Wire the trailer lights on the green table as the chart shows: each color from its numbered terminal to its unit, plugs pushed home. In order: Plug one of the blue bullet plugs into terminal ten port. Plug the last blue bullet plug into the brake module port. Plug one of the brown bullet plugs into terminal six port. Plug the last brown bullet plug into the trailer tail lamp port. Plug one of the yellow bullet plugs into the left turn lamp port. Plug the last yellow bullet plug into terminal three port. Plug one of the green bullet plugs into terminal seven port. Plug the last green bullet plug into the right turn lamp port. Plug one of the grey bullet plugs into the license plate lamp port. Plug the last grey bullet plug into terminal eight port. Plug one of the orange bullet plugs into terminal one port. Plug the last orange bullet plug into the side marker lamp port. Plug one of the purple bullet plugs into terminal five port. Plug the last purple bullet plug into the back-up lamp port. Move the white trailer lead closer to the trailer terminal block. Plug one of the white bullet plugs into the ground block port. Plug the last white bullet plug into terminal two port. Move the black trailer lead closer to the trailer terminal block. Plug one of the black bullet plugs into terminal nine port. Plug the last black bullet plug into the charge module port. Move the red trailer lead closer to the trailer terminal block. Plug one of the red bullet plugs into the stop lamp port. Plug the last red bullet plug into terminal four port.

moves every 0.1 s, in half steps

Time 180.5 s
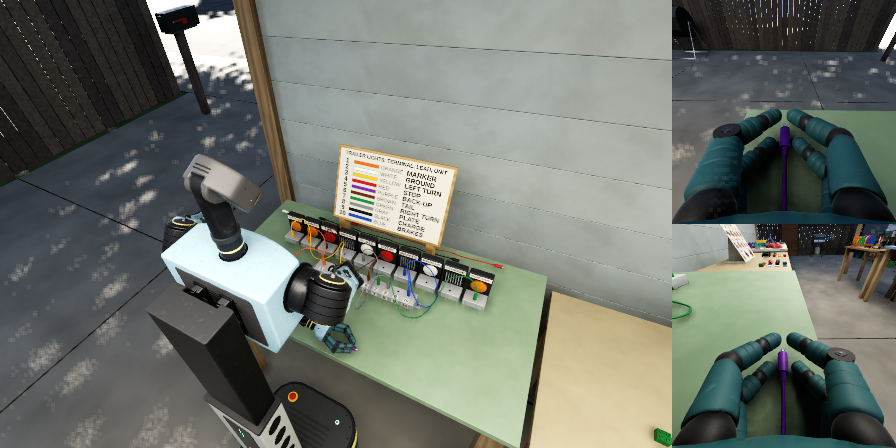C541 R487785412583531453451500413004t519490631i519510631m481516632r481482632e488710422 L347785493417531546549500587004t519510631i519490631m481484632r481517632e365700487

Rt500501500i500499500m500493498r500509498 Lt500493497i500511495m500514494r500485494
Rt500499500m500492498r500511498 Lt500492496i500513494m500517493r500483493
Rt500498501i500502501m500491498r500510498 Lt500494497r500484494
Rm500490498r500509498 Lt500503502i500495502m500501502r500495500
Rm500489498r500509498 Li500495502r500495500
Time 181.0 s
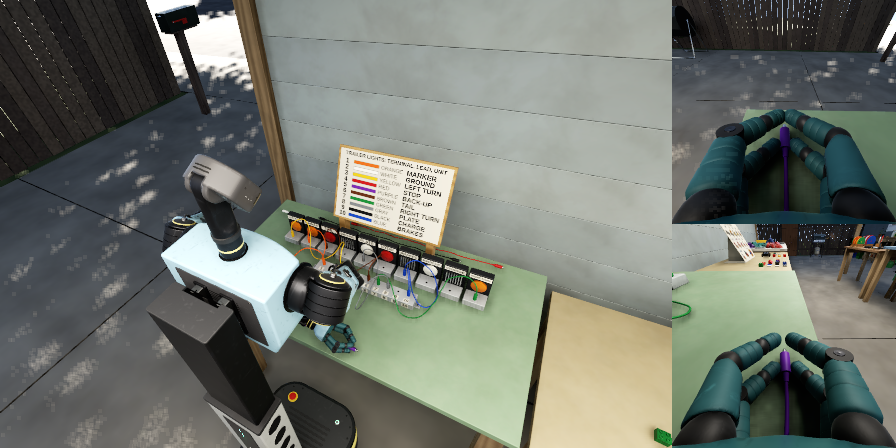C541 R487785412583531453451500413003t519490631i519509631m481515632r481488632e488710422 L347785493417531547549500587000t519508630i519493630m481489631r481514631e365700487

R503502500i500501500m500488497 L500500497r500494500
R503496500r500508497 L498494499r500493499
R503486500m500487496 L498486499r500492498
R504478498 L498478499m500502500r500491498
R501480496m500488495r500509496 L500478497m500504499
